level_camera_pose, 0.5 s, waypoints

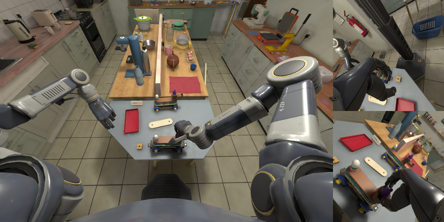R 74 596 261, -1 100 0, -32 0 95, 35, tips 15 22 124, 23 72 126, 7 72 125, -10 40 66, -21 39 59. L -305 506 283, 0 100 0, -68 0 74, 35, tips 15 -21 124, 24 -72 125, 6 -72 125, -10 -40 66, -22 -39 60. Base. Head 0 54. Camera 789, 0 82 58, 100 0 0
R518649315499600500468500595035t500500500i500500500m500500500r500500500l500500500 L424627321500600500432500574035t500500500i500500500m500500500r500500500l500500500 B500500500 E500500

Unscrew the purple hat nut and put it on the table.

R519649315500600500547500588034t500499500 L423627321500600500432500574036t500500499r500500501l500500499
